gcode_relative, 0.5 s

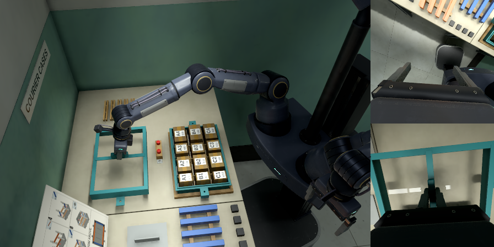R 725 -284 110, 20 -7 -98, -34 -94 0, 16. L 289 333 311, 0 0 -100, 0 -100 0, 110. Base. Camera 819 522 1135, -30 -60 -74, -90 45 0

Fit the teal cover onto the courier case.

T1 G91 G1 X-111.0 Y38.5 Z37.6 A0.0 B0.0 C0.0 S0.2
T2 G91 G1 X-0.5 Y0.1 Z0.1
